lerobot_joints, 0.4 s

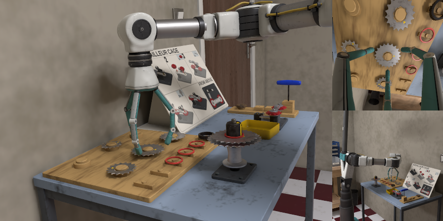R joints 90 33 -86 85 -95 91 70, 589 -82 43, 0 0 -100, -95 30 0, 93, tips 0 -53 200, 46 26 200, -45 26 200. Torso joints 293. Camera 110 588 322, 51 -83 -23, -86 -51 -7
{"j1.pos": 89.9, "j2.pos": 32.5, "j3.pos": -85.6, "j4.pos": 85.2, "j5.pos": -95.0, "j6.pos": 91.0, "j7.pos": 70.0, "grip.pos": 53, "thumb_x.pos": 0.0, "thumb_y.pos": -53.0, "thumb_z.pos": 199.5, "index_x.pos": 45.5, "index_y.pos": 26.2, "index_z.pos": 199.7, "middle_x.pos": -45.4, "middle_y.pos": 26.3, "middle_z.pos": 199.8, "t1.pos": 292.5}

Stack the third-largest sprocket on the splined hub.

{"j1.pos": 88.8, "j2.pos": 32.6, "j3.pos": -86.0, "j4.pos": 85.1, "j5.pos": -95.7, "j6.pos": 89.9, "j7.pos": 70.0, "grip.pos": 53, "thumb_x.pos": 0.0, "thumb_y.pos": -53.2, "thumb_z.pos": 199.5, "index_x.pos": 45.8, "index_y.pos": 26.5, "index_z.pos": 199.7, "middle_x.pos": -45.7, "middle_y.pos": 26.5, "middle_z.pos": 199.8, "t1.pos": 292.5}
